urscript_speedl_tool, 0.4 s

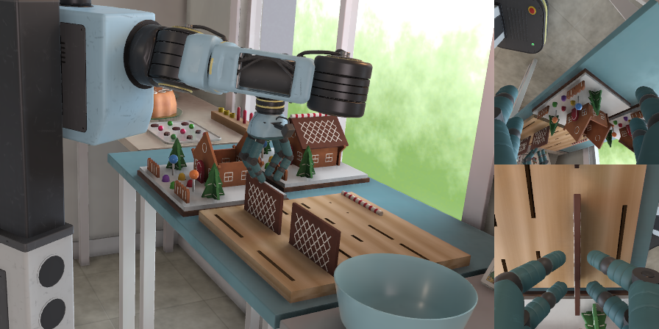R 63 401 1276, 0 100 0, -89 0 -46, 20, tips 19 -18 131, 19 18 131, -19 18 131, -19 -18 131. L -394 308 1634, 42 90 -14, 33 -1 94, 112, tips 19 66 131, 19 -66 131, -19 -66 131, -19 66 131. Base. Camera 1352, 2 29 96, 100 -6 0

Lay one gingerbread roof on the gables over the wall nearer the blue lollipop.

speedl(in_tool([0.000, 0.001, 0.001, 0.00, 0.00, 0.00]), a=5) # right
rq_move(209) # right
set_thumb([0.000, 0.000, 0.000]) # right
set_index([0.000, 0.000, 0.000]) # right
set_middle([0.000, 0.000, 0.000]) # right
set_ring([0.000, 0.000, 0.000]) # right
speedl(in_tool([0.000, 0.000, 0.000, 0.00, 0.00, 0.00]), a=5) # left
rq_move(0) # left
set_thumb([0.000, 0.000, 0.000]) # left
set_index([0.000, 0.000, 0.000]) # left
set_middle([0.000, 0.000, 0.000]) # left
set_ring([0.000, 0.000, 0.000]) # left
set_base([0.000, 0.000, 0.000])
